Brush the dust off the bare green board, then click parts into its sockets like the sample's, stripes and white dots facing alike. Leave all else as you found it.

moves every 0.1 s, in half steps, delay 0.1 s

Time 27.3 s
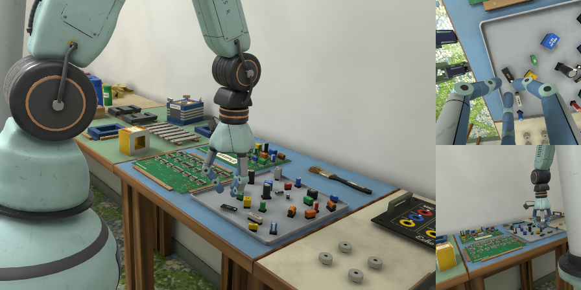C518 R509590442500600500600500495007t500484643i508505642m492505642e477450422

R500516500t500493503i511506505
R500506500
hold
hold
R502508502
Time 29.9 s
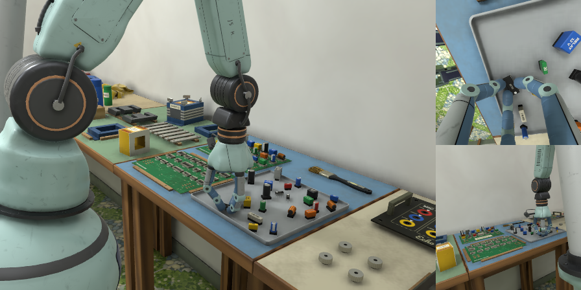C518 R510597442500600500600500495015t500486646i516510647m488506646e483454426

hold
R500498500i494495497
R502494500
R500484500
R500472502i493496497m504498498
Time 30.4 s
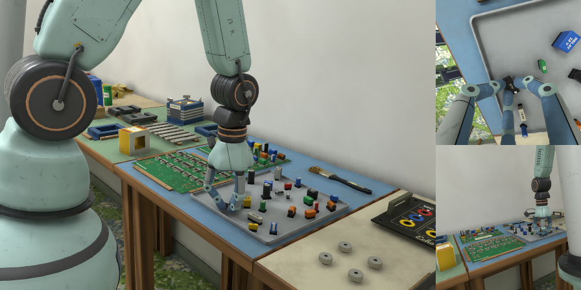C518 R510596442500600500600500495015t500486646i517509647m488506646e481453425

R497462507500494502500
R496458513500484502500
R492468526500468500500
R486482537500456500500
R482492546500446500500
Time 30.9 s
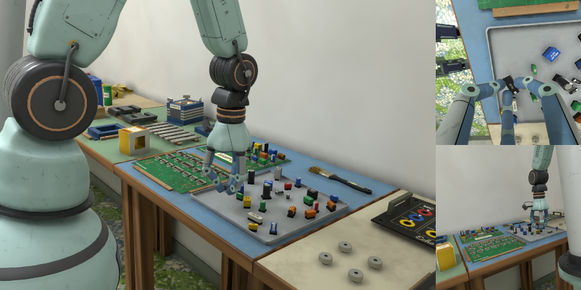C518 R508587447500600500599500517014t500486646i516509647m488505646e474449423

R480498550500438500500m504500498
R481500552500436500500
R481500554502436500500
R481500552502436502500
R481500552502436502500i494495497m504501499
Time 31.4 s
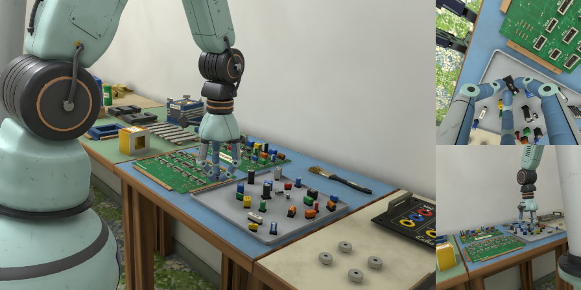C518 R502586462500600500572500570014t500486646i516509647m488505645e473450428

R479500553500436500500
R481500552500438500500
R481500552502438502500
R481500552502436502500
R479500553500436500500
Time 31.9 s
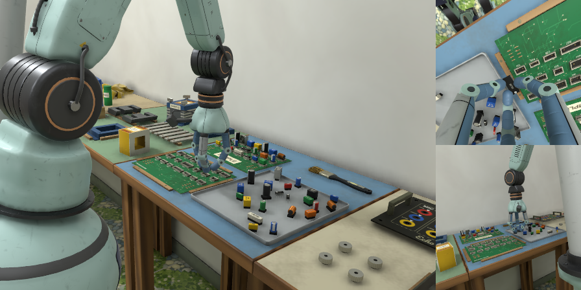C518 R497586476499600501519499598014t500486646i517509647m489505645e472452435

R481502554500436500500
R481500552502438502500
R480500550502438502500
R481500552500436500500
R481500554500436500500
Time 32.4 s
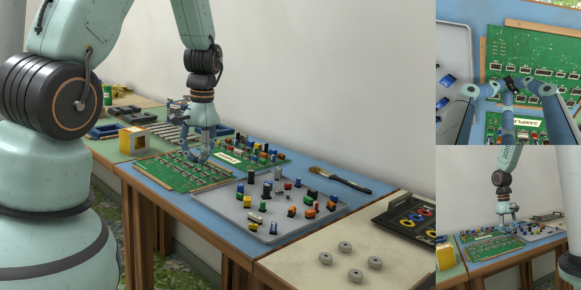C518 R491586490499600500459500591014t500486646i517509647m489505645e470455442

R481500552502438502500
R481500552502436502500
R480504550500438500500
R480508550500440500500
R483518544500448502500i494495497m504502500
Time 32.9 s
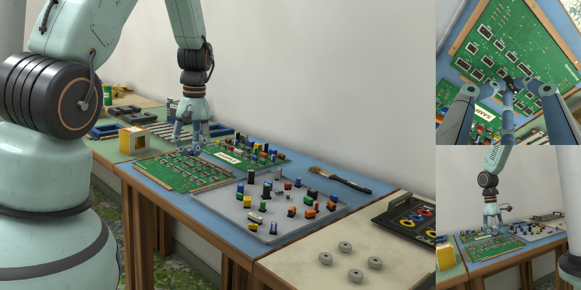C518 R485587504499600500415499553014t500486646i517509647m489505645e469460450

R488530535500458502500
R494534521502474500500i493497497m504499498
R495530509502488500500
R498518502500496500500
R500506500
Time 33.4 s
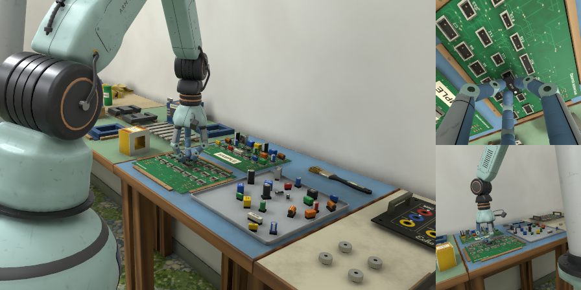C518 R483594510498600499406499533014t500487646i516510647m489505645e469465457

hold
hold
R502502500502500502500
R502506500505502503500
R502506498
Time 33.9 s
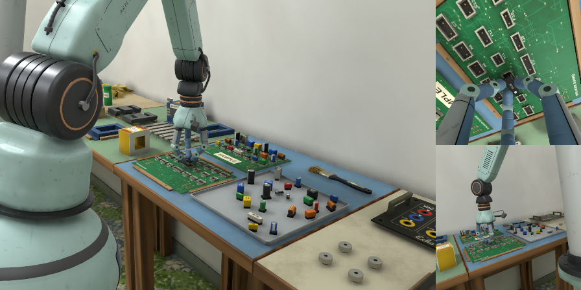C518 R484595510497600501406497533014t500487646i516510647m489505645e470466457

R500506500502500500500
R500504500
R500504500
Ri494495497
hold
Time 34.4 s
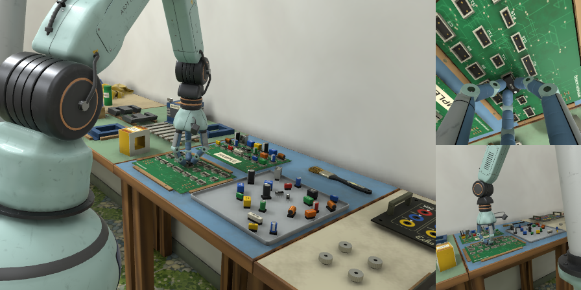C518 R484596510497600502406497533013t500487646i516510647m489505645e470466457

hold
Rt500501500i497497499m502500500
Rt500501500i500501500m500500501
Rt500498500i502501500m498501500
Rt500495500i503502500m496502500
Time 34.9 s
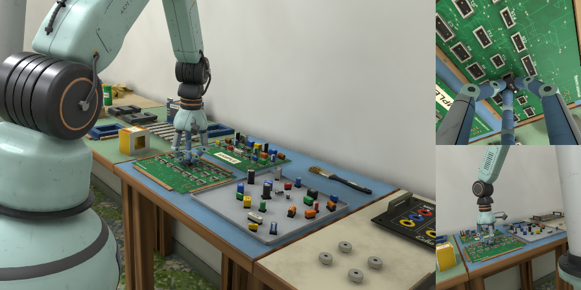C518 R484596510497600502406497533015t500487646i518511647m489505646e470466457

Rt500491500i505502499m492505500
Rt500492501m493505501
Ri501500500m495504501
Ri499499500m497503501
hold
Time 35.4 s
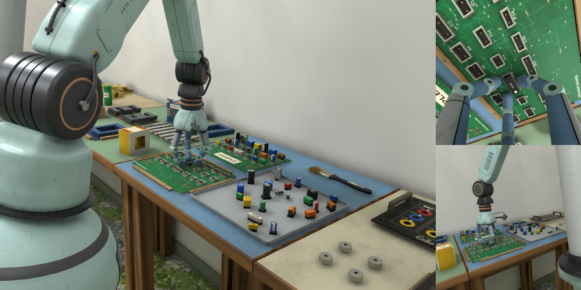C518 R484596510497600502406497533030t500477647i521512647m481511646e470466457

R500498500
R500494500
R500490500
R500488500
R500486500
R500486500t500505500i496497500m504498500
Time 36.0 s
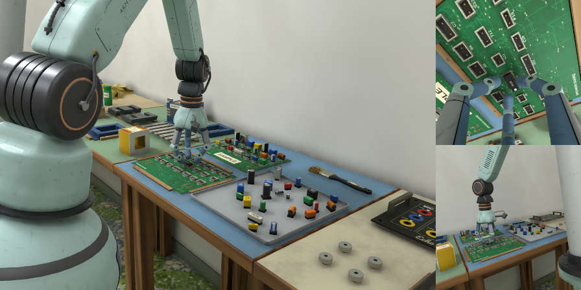C518 R484594510497600502406497533030t500477647i520512647m480511646e470464456

R498492498
R495496497500502498500t500505500i496498500m504498500
R495498497497504496500t500505500i495498500m504498500
R493500497497504496500t500505500i496498500m504498500
R496502499500504498500t500505500i496497500m504498500
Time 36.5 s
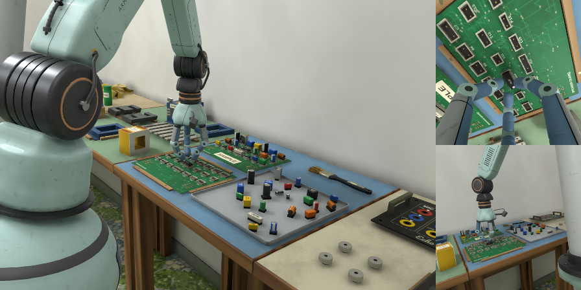C518 R483592509499600501406499535018t500484647i515509647m485509647e468463455

R498504498t500505500i495497500m505497500
R500508498t500505500
R500512500t500505500i495497500m505497500
R500512500t500505500i495497500m505497500
R500514500t500505500i495497500m505497500
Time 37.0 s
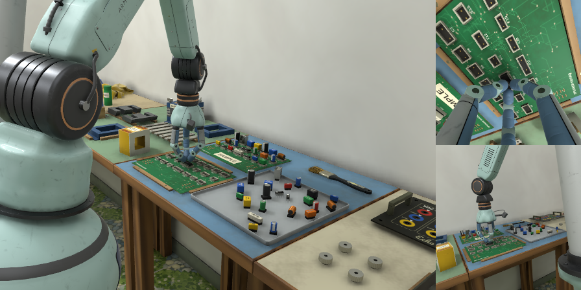C518 R482594509500600501407499536003t500492647i509505647m491505647e469464456

R500516498t500502499i497498499
R500524498t500516490i480488485m520488486
R498532498498500500500t500529478i465479465m535479466
R500536498t500537467i457475445m541476448
R500536500t500535469i458475447m540476450
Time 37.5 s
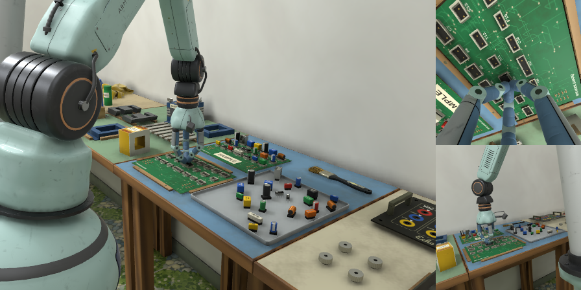C518 R482595509500600501407500536000t500496645i507504646m496504645e469465457

R502536502i458475449m539475452
hold
R502534502t500533471
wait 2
R502520502t500530475i461477456m535476459
R502504502t500516488i475485478m522484480
R505478495t500497500i497497496m500496498
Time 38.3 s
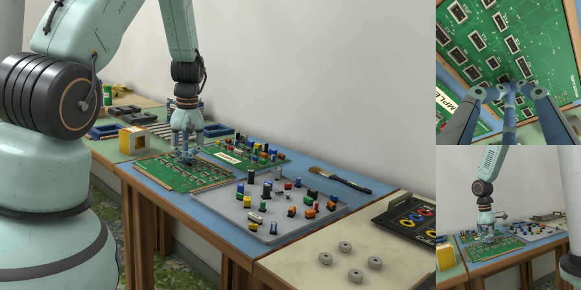C518 R482595509500600501407499536000t500497644i506504646m497505644e469465457

R511450484500502500500t500489502i506503500m491502502
R523444457500506500500t500488502i508505501m490504502
R535456435500508500500
R543478419500508500500
R547490412498510500500
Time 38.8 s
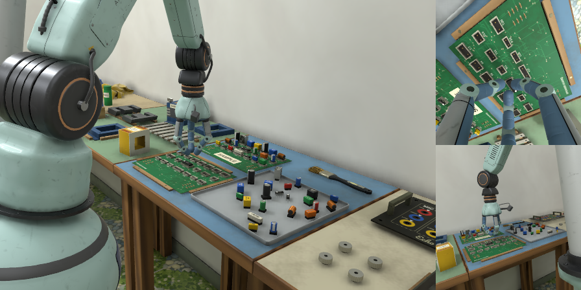C518 R488585498500600501409499540016t500483646i514508646m487508646e469456444

R547498410498510500500
R547500408498510500500
R549500408500510498500
R551500408500510498500
R549502408498510500500
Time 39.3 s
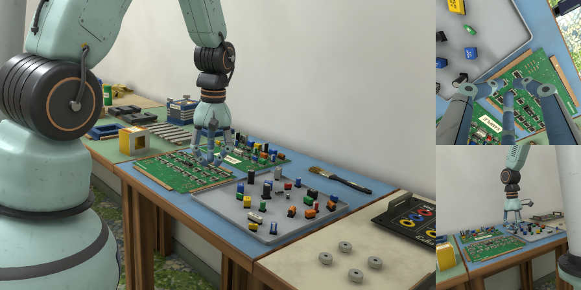C518 R502584473500600501413499549018t500483647i515508647m486508647e473451431

R547502408498510500500
R547500410498510498500
R549500408498510498500
R549500408498510500500
R549502410498510500500
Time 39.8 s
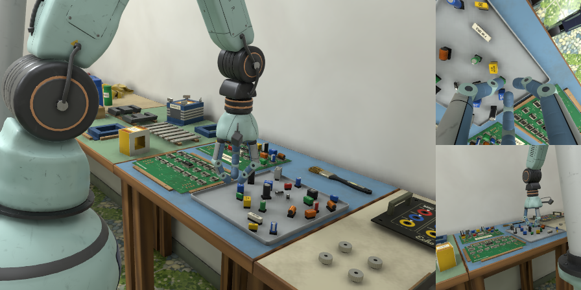C518 R515585448500600501418499557018t500483647i515508647m485509647e477449421

R549502410500510498500
R545504413500510498500
R541508420498510500500
R536514431498508500500
R526520455
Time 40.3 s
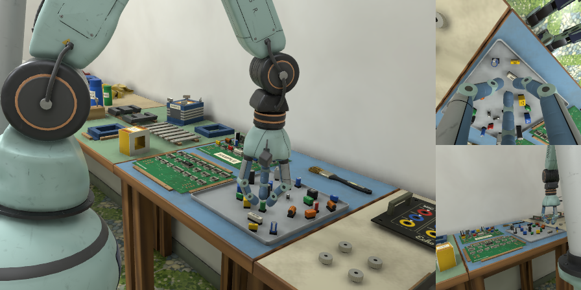C518 R528586425500600501424499565018t500483647i515508647m485508647e483451414

R514522477498502498500
R505514491
hold
R500500500
hold
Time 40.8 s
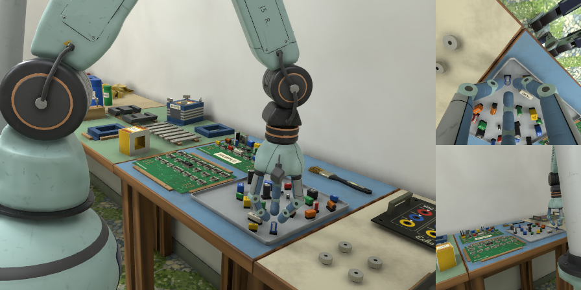C518 R531589420500600500425500566018t500483647i515508647m485508647e486453414

hold
R500508502
R502518502
R502522502
R502520500
R500510500
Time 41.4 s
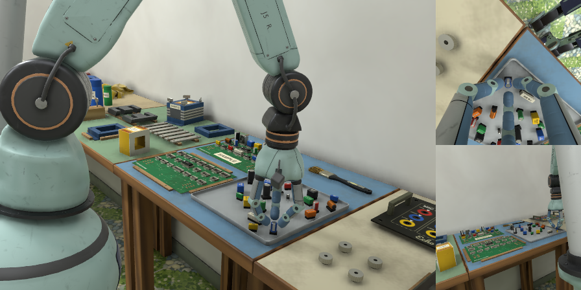C518 R531593420500600500425500566018t500483647i515508647m485508647e490455414

hold
hold
R500502500t500505500i495497500m505497500
hold
Rt500505500i495497500
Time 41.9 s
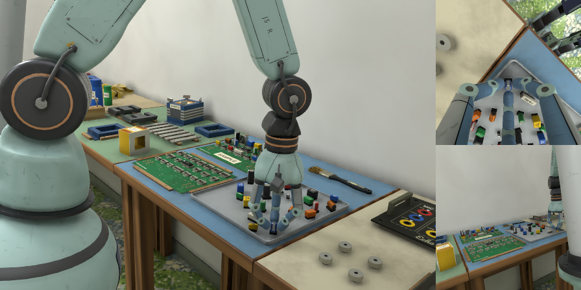C518 R531594420500600500425500566011t500486647i512507647m488507647e490456414

Rt500505500m505497500
Rt500503498i495497497m504497497
Rt500506497i491495495m509495495
Rt500508495i488493492m512493492
Ri489494493
hold
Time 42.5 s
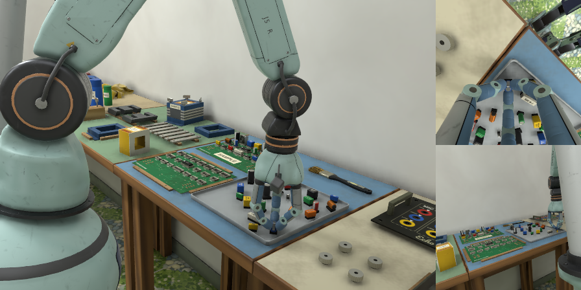C518 R531594420500600500425500566007t500488646i510505646m490506647e490456414

hold
R500498500
R500494500
R500482500
R498470502500502500500
R491462518500506500500
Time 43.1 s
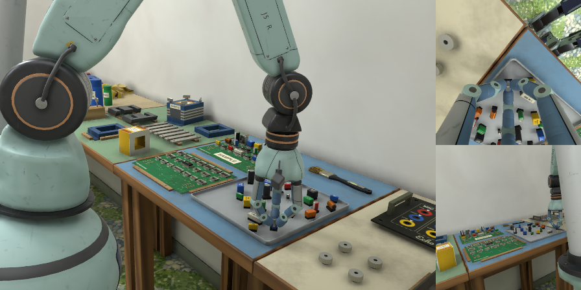C518 R531590420500600500425500566007t500488646i510505646m490506647e487453414

R482462538500512500500
R473470564500520500500
R464482584502526500500
R460492593502528500500
R458498597502530500500
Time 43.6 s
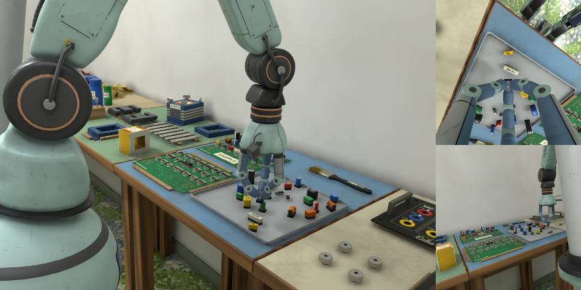C518 R523583438501600501439500579007t500488646i510505646m490506647e478449419

R457500599502532500500
R457500599504532499500
R456500597504530499500
R456502597502530500500
R458504597502530500500
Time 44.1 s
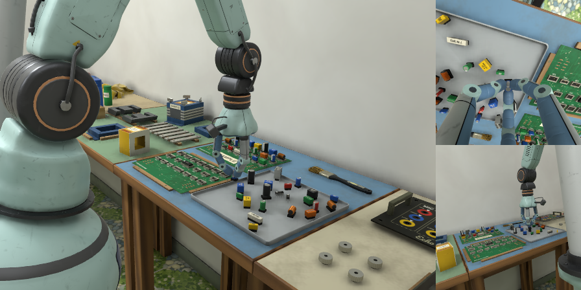C518 R511583465503600501465500594007t500488646i510505646m490506647e474450428

R459508591502528500500i490495495
R463518580502524500500
R471530566502522500500
R483534542502514502500
R493530518502506502500
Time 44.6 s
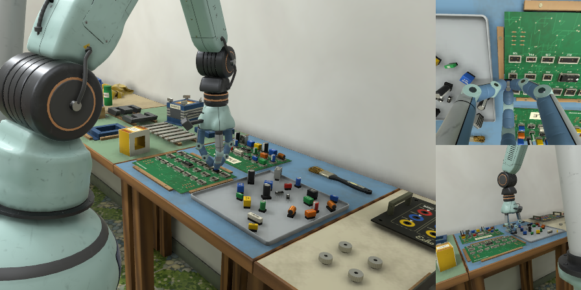C518 R502589484503600501485499599008t500488646i510506646m490506647e474456440

R499516504
R500506500502500500500
hold
hold
R500502500
R500508500500500502500
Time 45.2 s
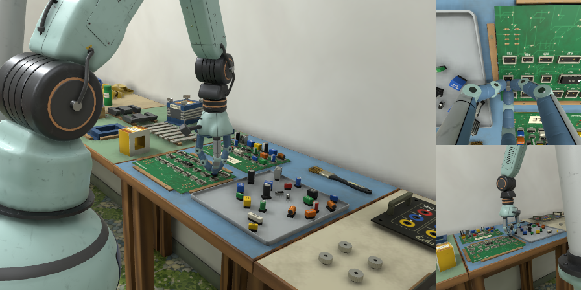C518 R502591485503600502486498599008t500488646i510506646m490506647e475457442

R500508500
R500506500
R500506500
R500506500
hold
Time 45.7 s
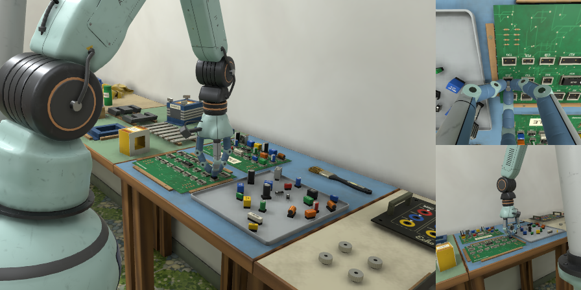C518 R502593485502600502486498599008t500488646i510506646m490506647e476459443

R500502500
hold
hold
Rt500506497i492497496m508495495
Rt500502499i497499499m503498499
Rt500499500i501500500m499501500
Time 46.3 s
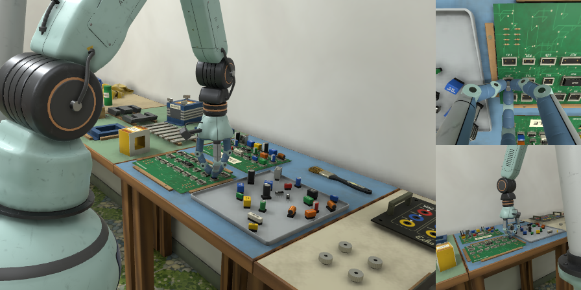C518 R502594485502600502486498599008t500488646i510506647m489506647e476459443

Rt500497500i503501500m497502500
Rt500496500i504502500m497502500
hold
Rm498501500
Ri501501500
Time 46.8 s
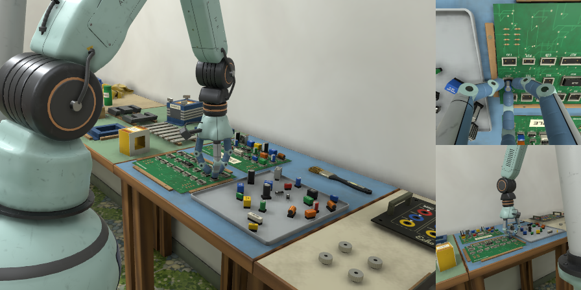C518 R502594485502600502486498599018t500483646i515508647m486508647e476459443

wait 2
R500496500
R500490500
R500484500
R500480500
R500480500t500505500i495498500m505497500
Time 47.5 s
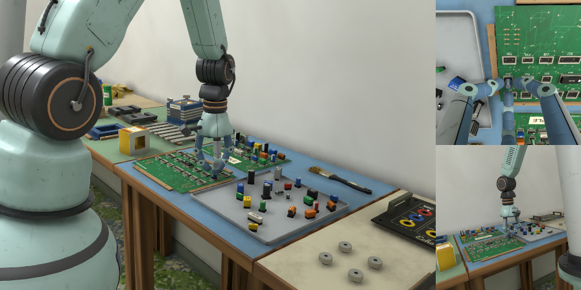C518 R502591485502600502485498599018t500483646i515508647m485508647e475457441

R500486500
R502492502i495497500m505497500
R502496502498500502500t500505500i495497499m505497499
R500498500496500503500i495497500m505497500
R500500500t500505500i495497500m505497500
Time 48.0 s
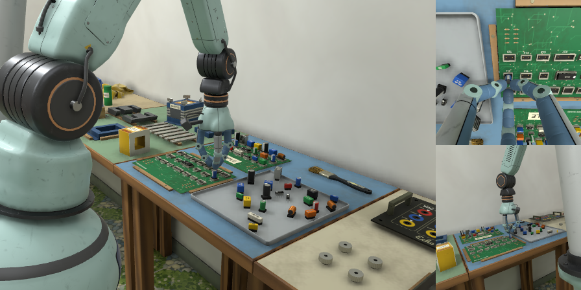C518 R502588485501600501485499599002t500491647i508505647m492504647e475456440

R500502500498500502500t500505500i496497500m504498500
R500506500t500501500i498499499m503498499
R500510500t500505498i493496496m507496496
R500512500
R500514500
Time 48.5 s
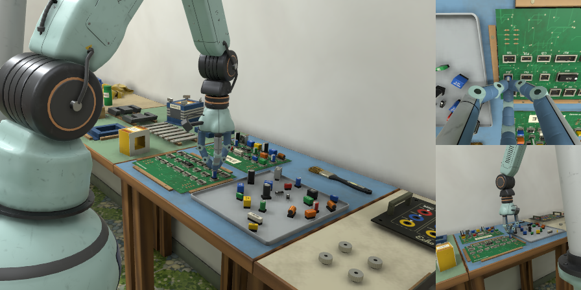C518 R502590485500600500485500599000t500492647i507504647m494504648e476457442

R500516500
R500518500
R500524498t500519488i476487482m524486482
R500530498t500532476i462478462m538478461
R500532498t500538466i456475445m544475445
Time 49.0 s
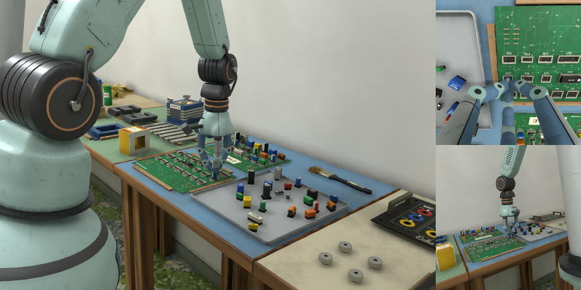C518 R502592485501600501486499599000t500493646i507503647m494503647e476458443

R500534498i456475446
R500536498
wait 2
R500522498t500535471i459477453m541476452
R501508496t500520485i473485476m527485476
R502490489498504500500t500500497i496498495m504498495
R506472477498508500500t500494500i505503500m495503500
